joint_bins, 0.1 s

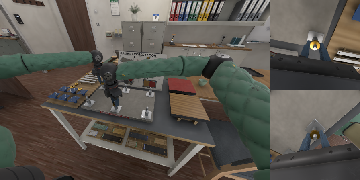R joints 97 6 -91 113 -85 87 -38, 513 228 55, 0 0 -100, -58 -81 0, 30. L joints 109 66 -109 110 96 -85 40, 718 422 53, 1 0 -100, 3 100 0, 30. Torso joints 521. Base. Camera 148 26 455, 78 17 -60, 21 -98 0

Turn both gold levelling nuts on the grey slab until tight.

129 128 127 128 129 127 171 46 131 128 125 128 129 129 85 47 127 128 128 128
